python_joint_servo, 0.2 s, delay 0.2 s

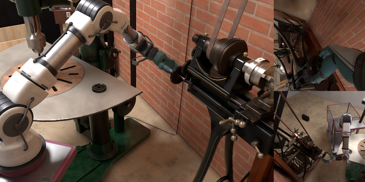R joints 29 54 13 80 -86 77 7, 806 -541 945, -69 -72 0, 55 -53 -65, 78, tips 15 -1 125, 21 92 126, 4 92 125, -12 87 122. Camera -241 -648 1568, 80 22 -56, 27 -96 0
arm.servo_j([0.501, 0.943, 0.227, 1.397, -1.492, 1.336, 0.118])
arm.gripper.move(0.078)
arm.move_thumb(0.015, -0.001, 0.125)
arm.move_index(0.021, 0.092, 0.126)
arm.move_middle(0.004, 0.092, 0.125)
arm.move_ring(-0.012, 0.087, 0.122)

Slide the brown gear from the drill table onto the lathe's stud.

arm.servo_j([0.519, 0.933, 0.229, 1.416, -1.504, 1.325, 0.125])
arm.gripper.move(0.063)
arm.move_thumb(0.013, 0.029, 0.124)
arm.move_index(0.020, 0.072, 0.126)
arm.move_middle(0.004, 0.081, 0.124)
arm.move_ring(-0.012, 0.085, 0.122)
